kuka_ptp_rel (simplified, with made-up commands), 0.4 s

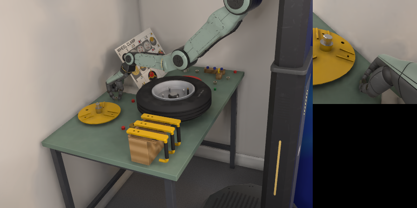R joints 12 39 46 16 -51 -27, 805 -95 759, 0 0 -100, 99 15 0, 3, tips 20 40 149, 21 74 150, 8 52 86, -13 48 76. Torso joints 635. Base. Camera -289 1327 1647, 45 -76 -47, -88 -47 -8

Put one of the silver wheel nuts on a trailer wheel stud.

PTP_REL {A1 0.01, A2 -0.54, A3 2.60, A4 -0.42, A5 -1.96, A6 0.68}
GRIP(0.0)
SET_middle({middle_x 0.1, middle_y 0.5, middle_z -5.2})
SET_ring({ring_x 0.0, ring_y 0.6, ring_z -4.4})
